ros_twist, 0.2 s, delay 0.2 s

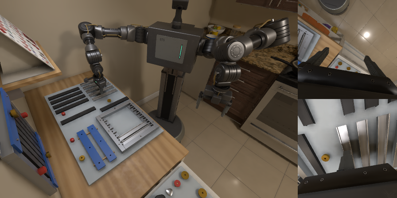R 450 -396 904, 0 0 -100, -42 -91 0, 0. L 517 345 1119, 0 0 -100, 0 100 0, 110. Base. Camera 1106 262 1621, -69 -28 -66, -41 91 4

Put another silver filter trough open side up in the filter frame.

right_twist: {linear: {x: -0.001, y: 0.002, z: -0.045}, angular: {x: 0.00, y: 0.00, z: 0.00}}
right_gripper: {position: 0.000}
left_twist: {linear: {x: 0.000, y: 0.000, z: 0.000}, angular: {x: 0.00, y: 0.00, z: 0.00}}
left_gripper: {position: 0.110}
cmd_vel: {linear: {x: 0.000, y: 0.000}, angular: {z: 0.00}}
